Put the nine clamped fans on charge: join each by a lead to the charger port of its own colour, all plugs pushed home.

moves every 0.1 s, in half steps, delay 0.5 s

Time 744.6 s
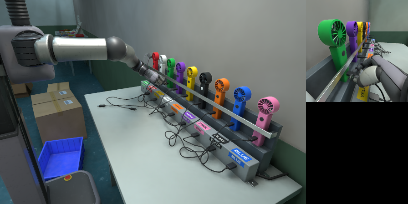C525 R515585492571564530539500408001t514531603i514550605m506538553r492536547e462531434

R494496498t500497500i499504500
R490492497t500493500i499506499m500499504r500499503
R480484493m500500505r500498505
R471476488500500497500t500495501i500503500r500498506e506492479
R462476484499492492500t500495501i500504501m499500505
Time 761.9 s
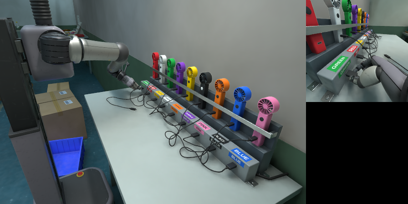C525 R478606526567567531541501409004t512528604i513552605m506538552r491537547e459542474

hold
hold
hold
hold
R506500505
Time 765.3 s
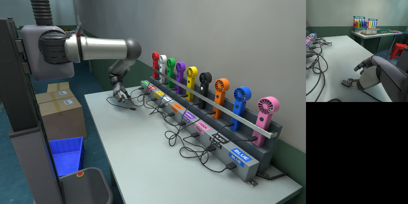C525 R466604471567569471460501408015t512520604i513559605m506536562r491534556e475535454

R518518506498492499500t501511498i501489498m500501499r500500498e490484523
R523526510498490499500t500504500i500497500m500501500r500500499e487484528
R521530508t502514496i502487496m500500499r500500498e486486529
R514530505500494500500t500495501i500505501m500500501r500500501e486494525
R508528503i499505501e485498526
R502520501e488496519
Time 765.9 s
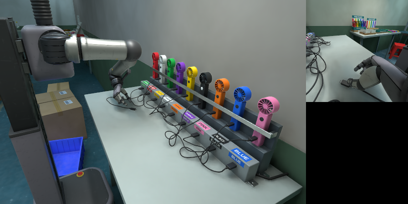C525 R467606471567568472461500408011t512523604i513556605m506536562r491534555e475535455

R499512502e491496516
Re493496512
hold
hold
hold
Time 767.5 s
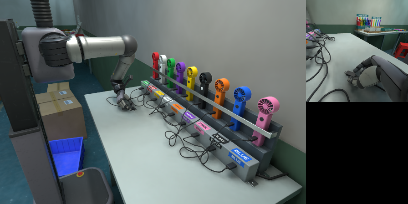C525 R470614472569568475466500406007t514525604i513554605m506537562r491534555e470532463

R502502501t499504498i500495498
Rt500508497i502490497m500500498r500500498
Rt500512496i502488496m500500497
R500500500r500500497
Ri501488496m500500497
Rm500500497r500500498
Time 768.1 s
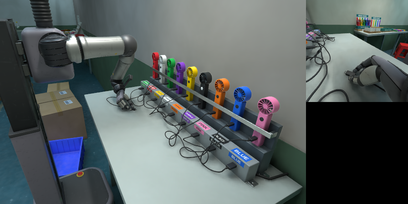C525 R470613472569568475466500406003t514529605i513552606m506537562r491534555e470532463

Rr500500498
hold
R501490506500494500500t501510497i502490497m500500497r500500498
R502472517500484500500i502491497r500500498
R505446536500468500500t500508498i501492498r500501498e479440524
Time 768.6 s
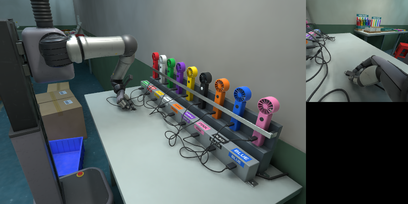C525 R470613472569568475466500406001t513530604i513550605m506537559r491534552e470532463

R508424559500450500500t500504499i500495499m500501499e469418532
R511418581501440498500m500500501
R513428595501436498500i501495498r500500501
R517440608500442500500m500500502
R521448618500452500500r500500502
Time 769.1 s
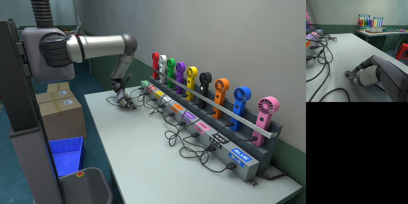C525 R471610474570568480473500404002t513529604i514550606m506537555r491534549e469528464

R522452627498462499500
R522454630501466498500e471498528
R525456629501470498500
R535458626501472498500t501505498
R546466612500476500500t501506498i501494498r500500499
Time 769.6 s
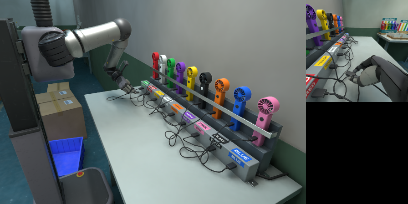C525 R475595495572569511515500401002t513529605i513551605m506537556r491535550e462514470

R557476591500480500500t501507498i501493498m500500499
R560488563500484500500t501508498i501492498r500500498
R554496541501488498500m500500498r500501498
R540498523501492498500e512520494
Rt501506498i501493498e510512493
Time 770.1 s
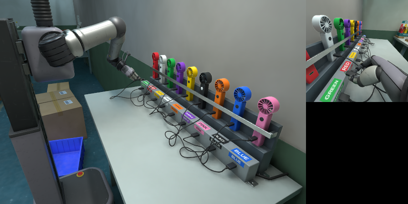C525 R481587522568568526536500407002t513529604i513551605m506537556r491535551e456515476

Rt501504499i501495499
Rm499500501r500499501
R498500499m499500502r500499502
hold
R500500500
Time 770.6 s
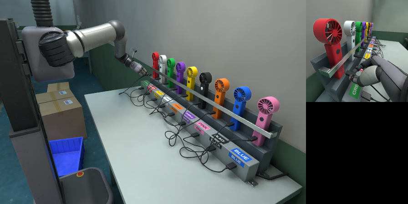C525 R491585532566568531543500410002t514529604i513551606m506537554r491536548e456519477

R502498504498504503500
R504498505494508508500
R504498505
R505498504
R503498502499502502500
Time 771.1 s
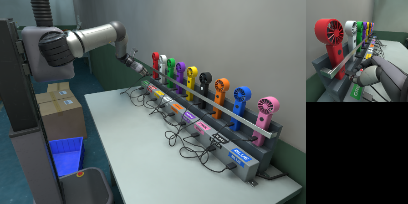C525 R491585532566568532543500410003t514529605i513551606m505537556r491535550e456519477

R502498501
R502498501
R503500502
hold
hold
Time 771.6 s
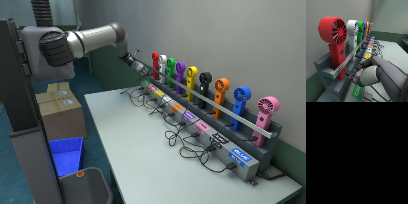C525 R492585533565571527540499408003t514529605i513551606m505537556r491535550e455521478

hold
R500498500t501506498i501494497
R498498499t501507498i501493497
R498498499504500498500t501508497i501492497m500500499r500500499
R498500499508502496500t501505499i500495499
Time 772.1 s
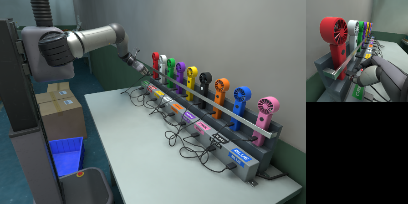C525 R493585533565571527540499408003t514529605i513551606m505537556r491535550e455521478

R499500502502504494500i500496499
R500500503493506492500t501504499m500499501r500500501
R500498503490504500500
R503496502493500510500
R506496499500494513500
R507496498507492510500
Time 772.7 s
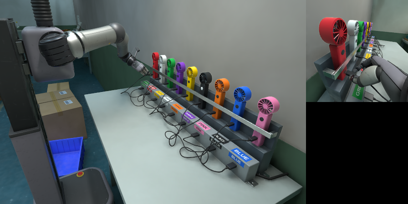C525 R493585533566570528539501408002t514529604i513551605m505537555r491535549e455521478

R504500498507496500500t501506498i501494498
R502502501500500493500t501507498i501493498
R500502503497502490500t501508498m500501499r500500499
Ri501492498m500501498r500501498
R502500501t502509498
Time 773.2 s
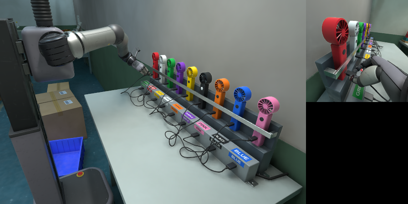C525 R493585533564573525539498408002t514529604i513551605m505537557r491535550e455521478

Ri501491497m500500498r500501498
Rm500500498
hold
R502500501502500501500t503513496i502487496
R502500501504502501500t503515495i503486495
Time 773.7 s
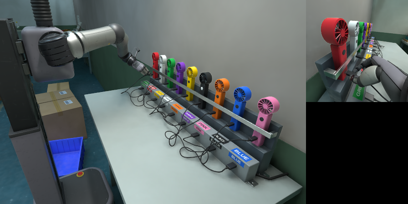C525 R493585533566571526539498408002t513530604i513551606m505538555r491536549e454522479

R504500501506504502500t503515494i503485494
R505500504506504502500r500500499
hold
R505500504500500500500
hold
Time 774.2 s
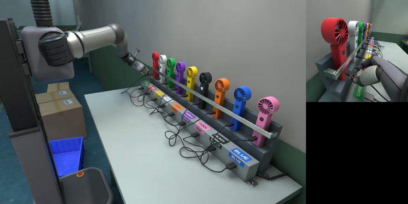C525 R493585533566571526539498408001t513530605i513550605m505538553r491536548e455522479

R506502502
hold
hold
hold
R506500505t504517494i502482493
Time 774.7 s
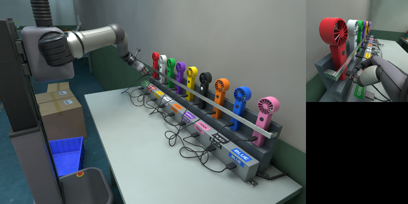C525 R493585533565571527537500407001t514530604i514550605m505538553r491536547e455522479

Rt504522491i503477490
R508500506501502498500t505522490
R509500504t505522490
Ri504476489
R512502504502498501500
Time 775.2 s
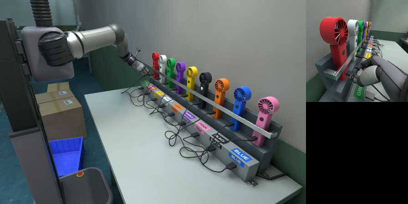C525 R493585533565571527538500407001t513530604i514550605m505538553r491536547e455522479

hold
R512502504501500498500
hold
R511502506
hold
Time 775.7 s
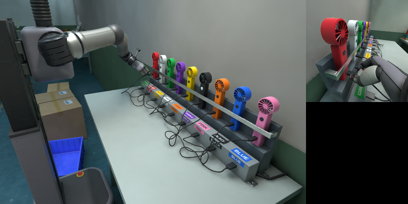C525 R493585534566570526537500407000t514531604i514551606m505538553r491536547e454523479

hold
hold
Rt506526487i506471485
R514504505i506470484
Rt506527486
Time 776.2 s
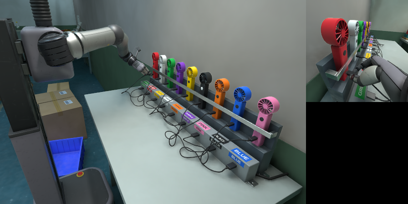C525 R494585534566570526537500407000t513532604i513551605m505538553r491536547e454523479

hold
R515502506
hold
R515504506
R515504506
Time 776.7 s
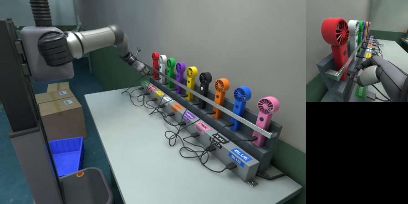C525 R494585534566570526537500407000t514532604i513551605m505538553r491536547e454523479

hold
hold
hold
hold
hold
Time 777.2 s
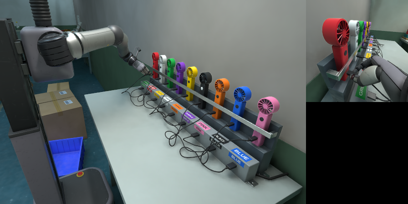C525 R494585534566570526537500407000t514532604i513551605m505538553r491536547e454524479

R510502503
R507502500t504520491i504477489
R502500497t501507498i501492498
R501500496t500499500i500501500
R501500496t500498500i499502500
R500500497t501497500i500503500
R495496496t501497500i500504500
R491492496t500491500i500506500m500500502r500499504
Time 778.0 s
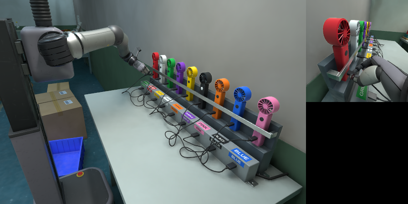C525 R494585534566570526537500407000t514532604i514551606m505538553r491536547e454523479

R482482491i499504499m500499506
R470474487t499495500i499501499m500500506r500500505
R444470475t500490500i500508500m500500505r500499505
R420470463t499491500i500509500m500501503
R402472454m500500502r500499503
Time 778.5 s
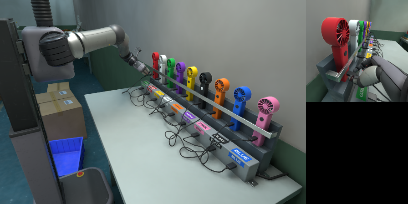C525 R494585534566570527537500407007t514527604i513555606m505538553r491536547e455522479

R397472450i500503500m500499502
R396474449m500499502
R399474451
R413478457
R432482467
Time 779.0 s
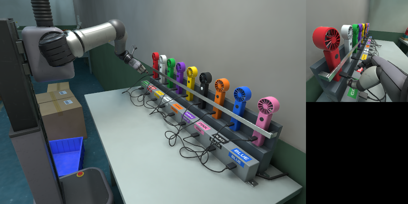C525 R485580529566570527537501407024t513514604i513565605m505537560r491534554e455514476

R458490479
hold
R492498497500500500500
hold
hold
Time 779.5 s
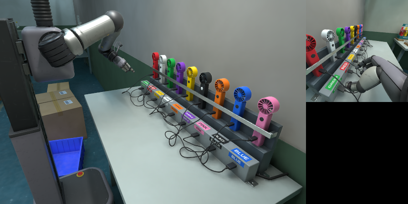C525 R464575519566570527537501407027t512512604i513567605m505536562r491534555e454507475

R500500500
hold
hold
hold
hold
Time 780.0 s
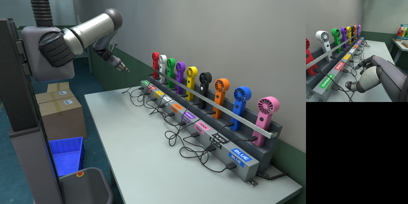C525 R460574517566570527537501407027t512512604i513567605m505536562r491534555e453506475

hold
hold
hold
hold
hold
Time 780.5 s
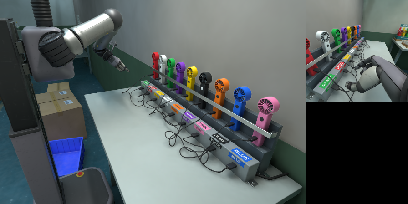C525 R461574517566570527537501407027t512512604i513567605m505536562r491534555e453506475

hold
hold
hold
hold
hold
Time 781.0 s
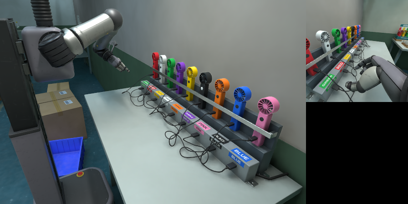C525 R461574517566570527537501407027t512512604i513567605m505536562r491534555e453506475

done
